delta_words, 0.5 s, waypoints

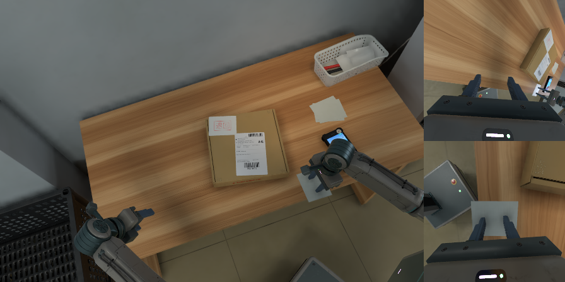R 249 1140 403, -16 98 -6, -37 0 93, 39. L -301 1017 258, 34 85 40, 69 -52 51, 60. Camera 1904, -8 89 45, 100 9 0

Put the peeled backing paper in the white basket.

R right 1 down 1 near 3 tipaway 0 L away 1 tipaway 0
